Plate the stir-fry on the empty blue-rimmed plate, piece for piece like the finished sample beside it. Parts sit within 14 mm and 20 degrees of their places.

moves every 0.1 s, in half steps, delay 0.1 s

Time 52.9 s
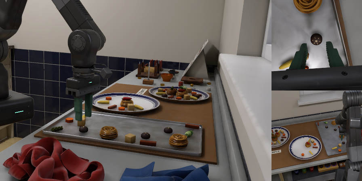C512 R464572470501600501453501412037e423436500

hold
R498512500498500502500
R498528500
R498538502
R498536502500500500497
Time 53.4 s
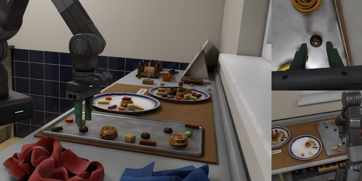C512 R464576470500600500453500412037e425438499

R498528502500500500496
R498520500
R498512500
R498504500500500500497
hold
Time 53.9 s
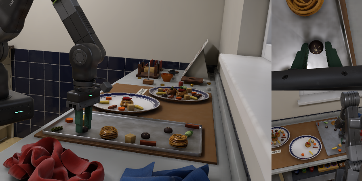C512 R464582470499600500453500412030e431442498

R498498502498500498497
hold
R498498500500500500500
R500500500500500500497
R498496500
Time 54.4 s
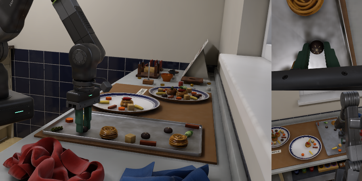C512 R464582470500600499453499412027e431442498

R498478502500502500496
R499460508500502500509
R504448539500504500509
R509448574500506500500
R516464603500510500500
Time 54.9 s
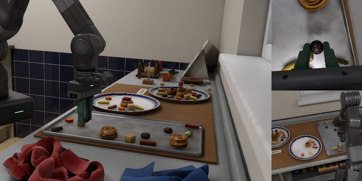C512 R465575473500600499451499413025e426437501

R518484619502510500500
R517494627502510500500
R517498629502510500500
R517498627502510500500
R519500627502510498500
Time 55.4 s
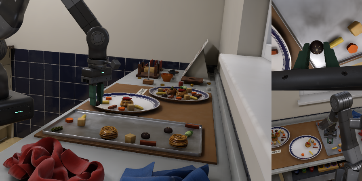C512 R470570508499600499443499418026e422434520

R519502627502510498500
R518506623502510500500
R514522602502510500500
R511538578502508500500
R507542541
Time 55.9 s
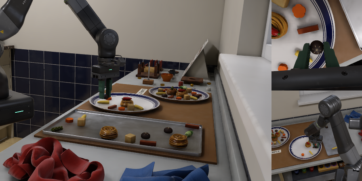C512 R475574539500600499435499424026e423437537

R501538512502502498500
R498528500
R498518498500500500512
R498510498500500500500
hold
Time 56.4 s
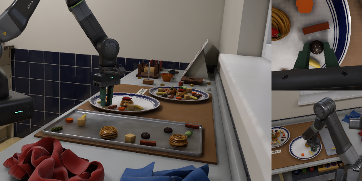C512 R476582542500600500435500424026e430442542

hold
R498498500
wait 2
R498476498
R495452491500500500495
R478442461
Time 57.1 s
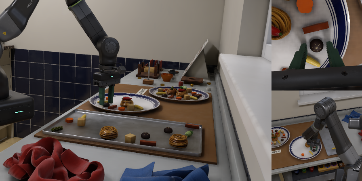C512 R475579542500600500434500425038e429441541

R460446427
R447464399500498500500
R441484386
R439496382
R437498382500498500500
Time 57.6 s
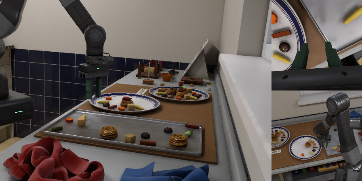C512 R463569519500600501435501424033e417432528

R439500384
R442502393498498502500
R457510418
R472516448
R487514474498498500500
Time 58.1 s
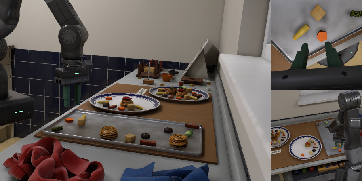C512 R450570493500600501436501423033e413429513

hold
hold
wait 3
R500500500
hold
hold
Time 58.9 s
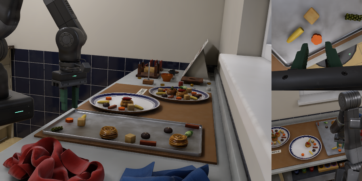C512 R449572491500600500437500423033e414430512

hold
R498514500
R496530500
R498538500
R498538500500500500497
R498530500500500500496
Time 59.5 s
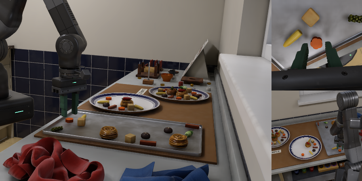C512 R449578491500600500437500423033e420433511

R498520500
R498512500
R498506500500500500497
hold
R500498500500500498497
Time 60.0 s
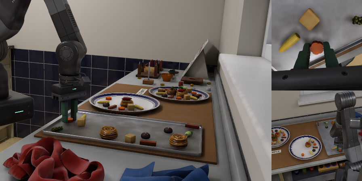C512 R449583491499600500437500423026e426436510

hold
hold
R498480500500498500500
R502458504500496500497
R519440524500494500496
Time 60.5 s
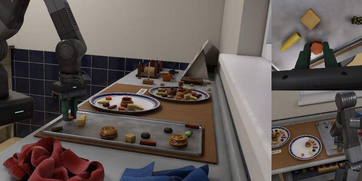C512 R449581491500600500437500422023e424435510

R543436549500490500509
R562452572500488500497
R577472586500486500496
R584488592500486502509
R586496595500486500500
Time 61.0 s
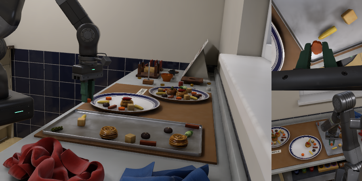C512 R462568505500600500445500417021e416430520

R586500595502486498509
R584500594502486498509
R584500594502486500500
R584500594500486500500
R584500592500486498500
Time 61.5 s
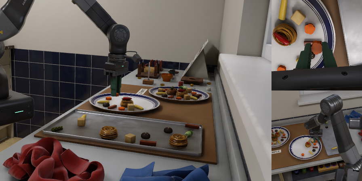C512 R488568534499600500457499410020e426438533

R584500592502486498500
R584506592502486500500
R580516590500486500500
R568536576500488498500
R550550556502490498500
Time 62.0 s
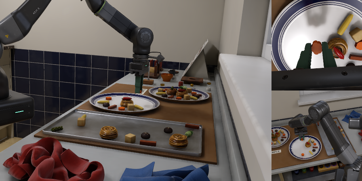C512 R510571559499600499469499405020e439451546

R527550529502492498500
R509542509
R500528500
R496518498500500500515
R496508498
